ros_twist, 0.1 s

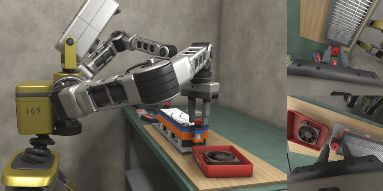R 438 -225 984, 1 1 -100, -51 86 0, 38. L 431 90 984, 0 0 -100, -99 -13 0, 24. Base. Camera 89 -1013 1195, 21 96 -16, 98 -21 1

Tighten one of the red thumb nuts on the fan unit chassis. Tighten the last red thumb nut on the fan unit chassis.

right_twist: {linear: {x: 0.000, y: 0.000, z: 0.000}, angular: {x: 0.00, y: 0.00, z: 0.00}}
right_gripper: {position: 0.000}
left_twist: {linear: {x: 0.000, y: 0.000, z: 0.000}, angular: {x: 0.00, y: 0.00, z: 0.00}}
left_gripper: {position: 0.000}
cmd_vel: {linear: {x: 0.000, y: 0.000}, angular: {z: 0.00}}
